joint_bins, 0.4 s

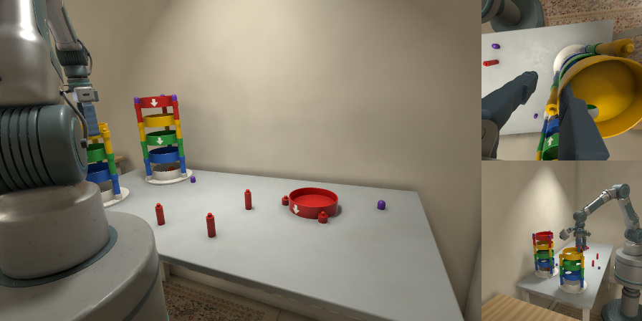R joints -48 24 97 0 58 70, 401 391 269, 1 1 -100, 39 92 1, 42. Torso joints 94. Base. Camera -181 -462 397, 86 43 -28, 43 -90 -6

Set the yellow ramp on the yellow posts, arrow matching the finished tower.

127 125 118 128 142 129 119 128 128 128 128
